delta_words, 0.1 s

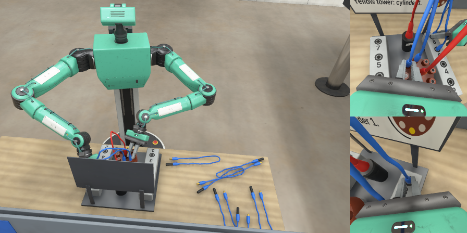R -351 1133 796, 29 75 -60, -90 0 -44, 15. L -178 1082 918, -27 70 -66, -92 0 39, 15. Base. Camera 1219, 3 66 75, 100 -4 0

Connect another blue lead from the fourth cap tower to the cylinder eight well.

R right 2 down 23 near 1 tipaway 1 close 15 L down 1 tipaway 0 close 15 B500500500
